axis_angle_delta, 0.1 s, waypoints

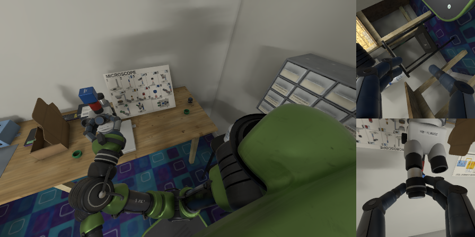R 497 0 1070, 100 -5 1, 5 98 -19, 29, tips 0 -24 145, 12 23 147, -12 21 147. L 320 21 642, -43 -81 -40, 67 1 -75, 51, tips 0 34 146, 12 -33 147, -12 -33 147. Base. Camera 96 -46 1401, 55 -40 -73, -59 -81 0

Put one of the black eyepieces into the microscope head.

right position: 0.6 -0.2 0.0; rotation: 0.41 0.86 0.31 3.2; gripper: 1.5; thumb: 0.0 2.1 -0.8; index: 0.0 -2.0 -0.7; middle: 0.0 -1.7 -0.6
left position: 0.0 -0.1 0.0; rotation: 0.95 0.25 0.17 0.3; gripper: 5.1; thumb: 0.0 0.0 0.0; index: 0.0 0.0 0.0; middle: 0.0 0.0 0.0
base: 0.0 0.0 0.0
